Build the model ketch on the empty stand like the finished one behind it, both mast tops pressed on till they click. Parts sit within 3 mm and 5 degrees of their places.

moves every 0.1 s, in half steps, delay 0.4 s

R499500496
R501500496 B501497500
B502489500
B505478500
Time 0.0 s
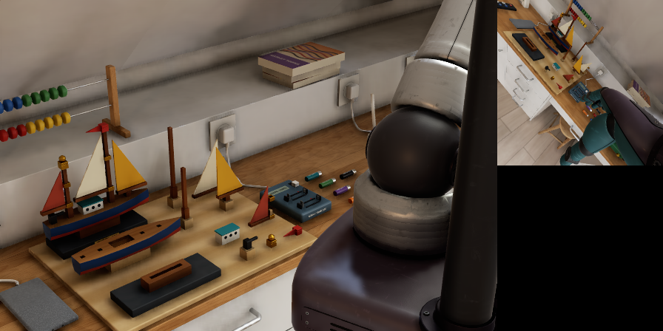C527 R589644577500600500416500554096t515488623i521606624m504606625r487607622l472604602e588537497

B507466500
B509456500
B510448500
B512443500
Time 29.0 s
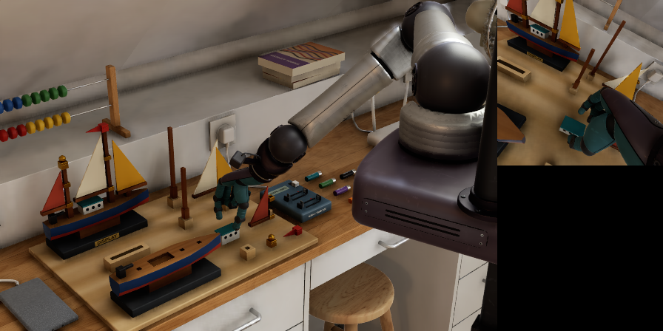C527 R488708600480597483436500577026t515519624i515576626m506544574r490540566l479539559e587604602

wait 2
R499504498
R499512498t500505500i500495500
R499526498501500502500t500503500i500497500m500500499r500500499
R502534499t500504500i500495500m499500500r500501500
R502534499m500500499r500500499
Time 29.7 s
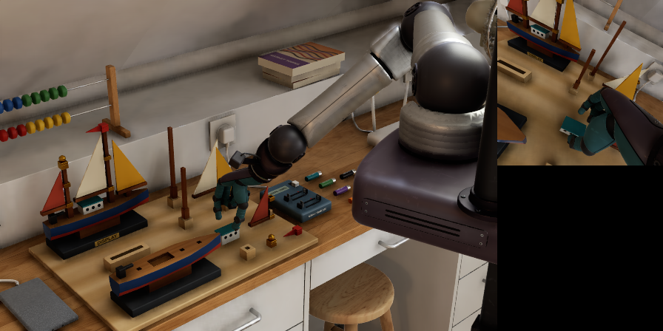C527 R488708599480597483436500577026t515519624i515576626m506544574r490540566l479539559e587604602

R502528499t500500499i500498500m500500501r500500501
Rt500501500
Rm500500501
hold
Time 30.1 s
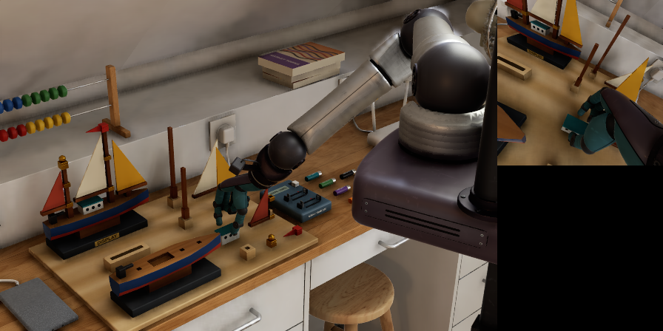C527 R488711600480596483436500577021t515522624i515572626m506544574r490540566l479539559e587608602

Rt500504500i500494500
Rt500505500
Rt500505500i500493500
Rt500504500i501493500
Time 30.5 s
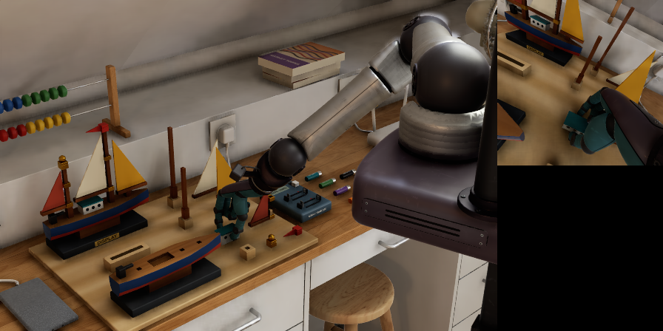C527 R488715600480596483436500577019t515523624i515571626m506543574r490540566l479539559e587611602

Rt500504500i501493500
Rt500502500i500497499m500500499r500500499
R501498498m500500498r500500498l500500499
R501490498t500502499
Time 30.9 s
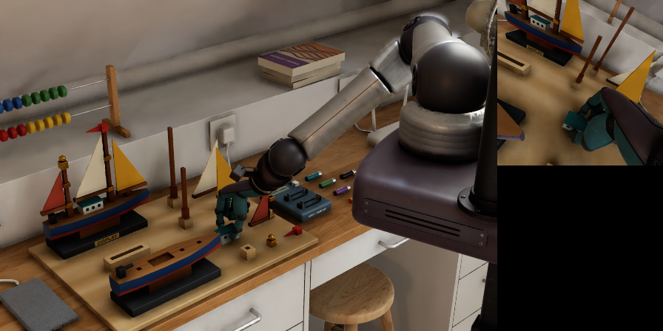C527 R488715600480596483436500577011t515528624i515565626m506543574r490540566l479539559e587611602

R501478498m500500498r500501498
R501468498
R501466498e505472503
R501476498
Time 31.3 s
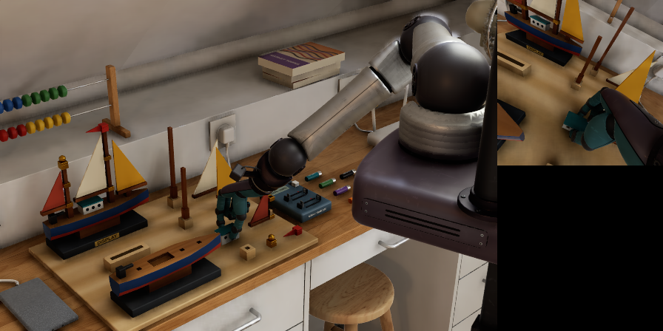C527 R488715600480596483436500577011t515527625i515564626m506544573r490540565l478539559e587611602

hold
R499494498
hold
hold
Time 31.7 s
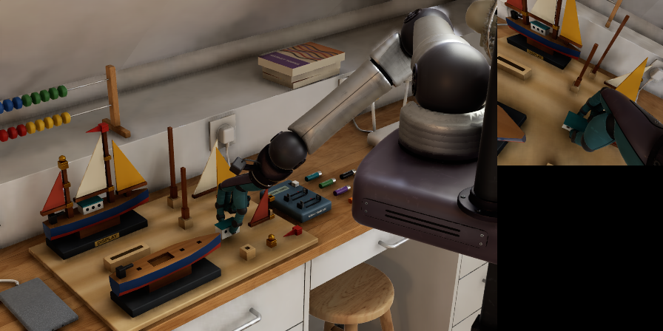C527 R488711599480596483436500577011t515527624i515563626m506544572r490541564l478539558e587608602

R499480496
R495460489
R478434467
R463420442
R445420416e443456504
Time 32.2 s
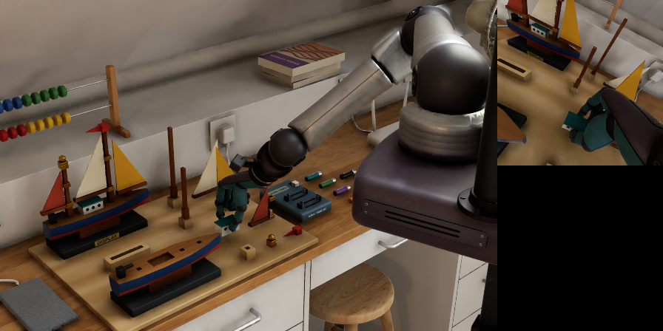C527 R488710599480596483436500577011t515527624i515563626m506544572r490541564l478539558e587607602

R432428399499498498500e428476502
R424444386
R421458381
R420474377500498500500e388520492
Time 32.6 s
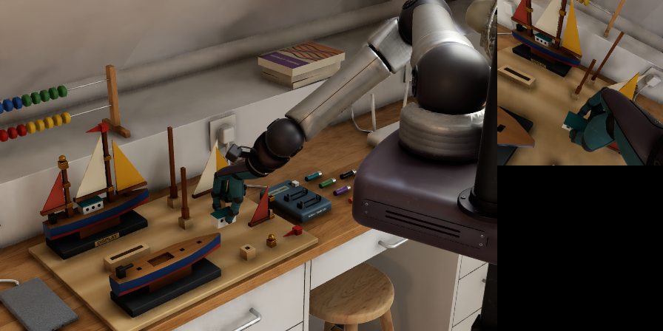C527 R485701596479596483436500577011t515527624i515563626m506544572r490541564l478539558e584600603

R420488377e384530485
R424506386
R435522400e394552471
R452530426
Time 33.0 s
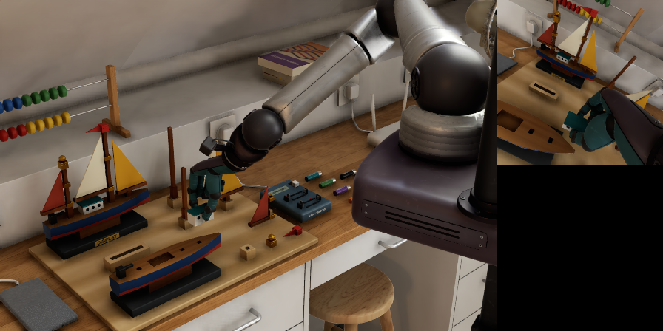C527 R474691579480597483436500576011t515527624i515563626m506544572r490541564l478539558e571597603

R472534454
R488526479
hold
hold
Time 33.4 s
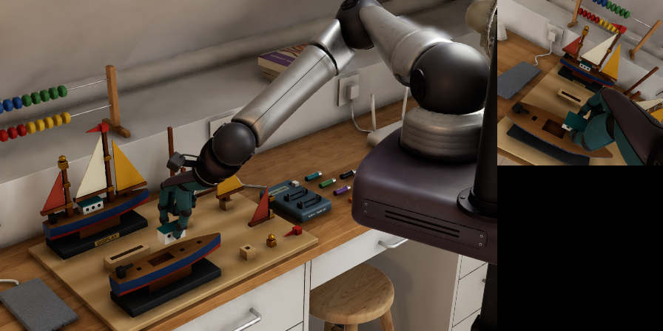C527 R461691560481597483435500576011t515527624i515563626m506544572r490541564l478539558e552602600

hold
hold
hold
hold
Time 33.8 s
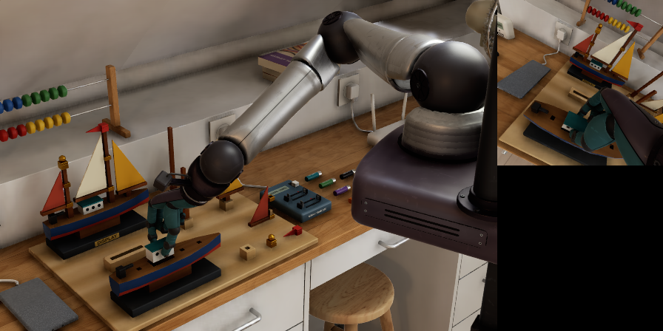C527 R457696554481597483435500576011t515527624i515563626m506544572r490541564l478539558e546608597

R502498501
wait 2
R504502501
R504506501
R504508501
R504508499
R504508499
R502508499
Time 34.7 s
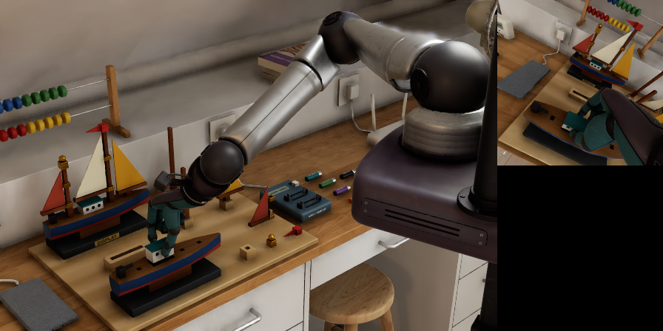C527 R457696555480597483435500576011t515527624i515563626m506544572r490541564l478539558e546608597

R502506499
hold
hold
hold
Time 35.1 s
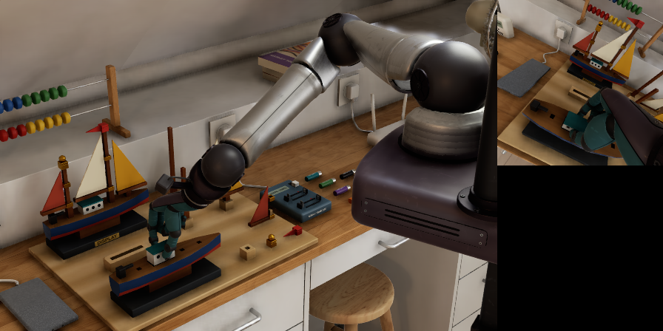C527 R458698555480597483435500576011t515527624i515563626m506544572r490541564l478539558e546608597

hold
hold
R502500499
R501500498
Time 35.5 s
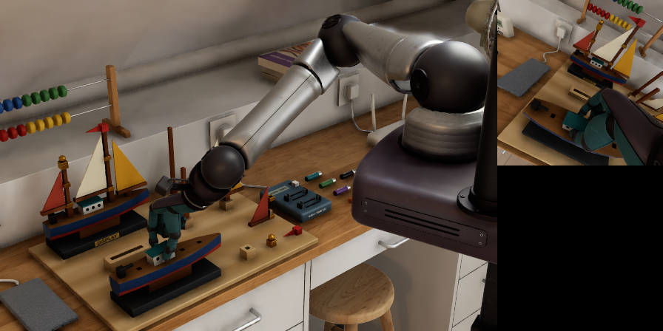C527 R457698555480597483435500576011t515527624i515563626m506544572r490541564l478539558e546609597

R501502498
R502504499
R502506499
R502506501t500502500i500499500l500500499
Rt500501500l500500499
Rt500499500i500501500l500500501
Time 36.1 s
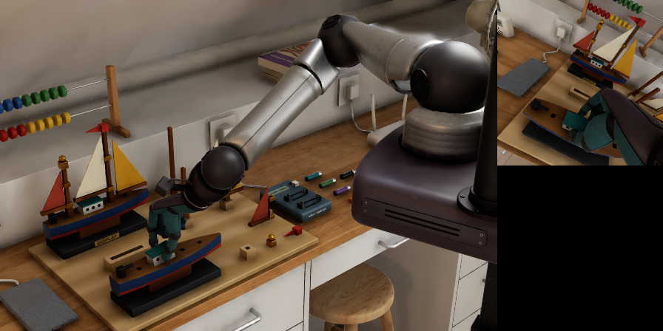C527 R457699555480597483435500576011t515527624i515563626m506544572r490541564l478539558e546609597

Rt500497500i500503500l500500501
Rt500495500i500506500
Rt500494500i500508500m500500501r500500501
Rt499494500i499508500m500500502l501500501
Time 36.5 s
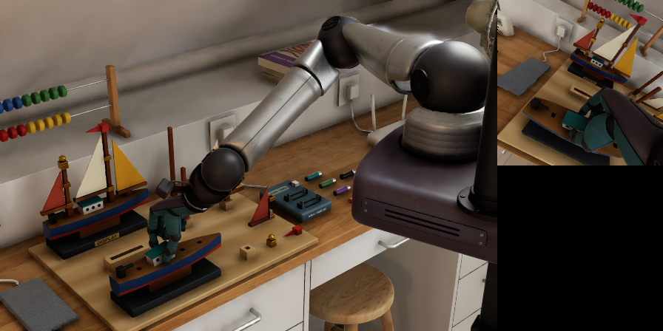C527 R458700555480597483435500576012t516527625i515564626m506544572r490541564l478539558e546610597

Rr500500502
R504498501t499492499i499509499r500499501
R515492508t499492500i500506500r500499501
R527482522t499504500i500495500e533484514
R546464547t500506500i500493500e565468523
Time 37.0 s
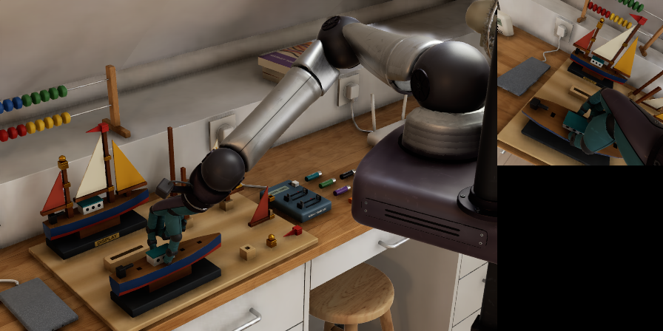C527 R458700555480597483435500576020t516522624i515570626m506544573r490541564l478539559e546610597

R561450570i500495500
R560438595t500505500i500495500
R549436609t500503500e597414519
R532438620t500503500e581414508
